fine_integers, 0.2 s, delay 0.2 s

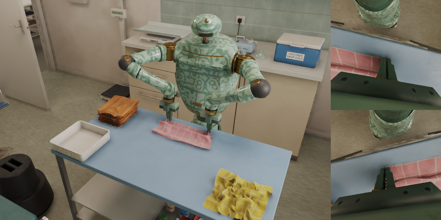R 308 -118 19, -1 1 -100, 0 100 1, 4. L 307 147 17, 0 -1 -100, -1 100 -1, 2. Base. Camera 1613 611 1001, -74 -43 -52, -49 87 -2
30833,-11772,1925,53,-31363,-90,408,30712,14706,1748,141,-31371,95,206,0,0,0

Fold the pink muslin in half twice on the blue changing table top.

31097,-11740,4492,53,-31507,-77,108,31061,14725,4465,133,-31563,107,296,-1,-13,2
